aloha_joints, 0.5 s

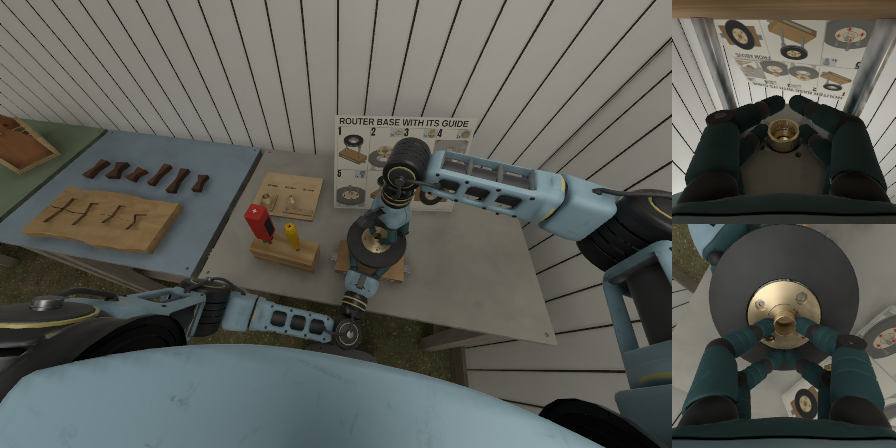R joints 80 28 -91 104 -99 87 -149, 425 -55 168, 0 0 -100, 72 70 -1, 16, tips 18 -15 131, 19 17 131, -19 6 127, -19 -6 127. L joints 23 17 -96 90 -78 -79 19, 408 -40 110, 97 -21 11, 21 98 0, 3, tips 18 12 127, 19 -7 126, -19 -24 131, -19 23 131. Torso joints 814. Base. Head 10 57. Camera 122 12 651, 53 10 -84, 17 -98 0
[0.406, 0.292, -1.669, 1.572, -1.353, -1.380, 0.336, 0.03, 0.018, 0.012, 0.127, 0.019, -0.007, 0.126, -0.019, -0.024, 0.131, -0.019, 0.023, 0.131, 1.403, 0.494, -1.582, 1.810, -1.735, 1.522, -2.593, 0.15, 0.018, -0.015, 0.131, 0.019, 0.017, 0.131, -0.019, 0.006, 0.127, -0.019, -0.006, 0.127, 0.814, 0.000, 0.000, 0.000, 0.176, 0.996]

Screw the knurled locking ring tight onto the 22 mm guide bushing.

[0.406, 0.292, -1.668, 1.571, -1.352, -1.379, 0.334, 0.03, 0.018, 0.013, 0.127, 0.019, -0.007, 0.126, -0.019, -0.007, 0.126, -0.019, 0.006, 0.125, 1.340, 0.531, -1.526, 1.900, -1.779, 1.565, -1.355, 0.02, 0.018, -0.004, 0.127, 0.019, -0.001, 0.124, -0.019, 0.000, 0.125, -0.019, 0.000, 0.125, 0.814, 0.000, 0.000, 0.000, 0.174, 0.995]
